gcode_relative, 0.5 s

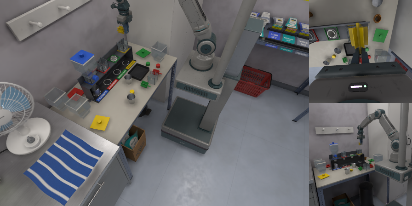R 602 73 284, 0 0 -100, -4 -100 0, 7. Base. Camera -49 995 940, 26 -54 -80, -90 -43 0

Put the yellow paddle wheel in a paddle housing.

G91 G1 X-3.5 Y19.8 Z-40.0 A-0.1 B0.1 C0.1 S0.2
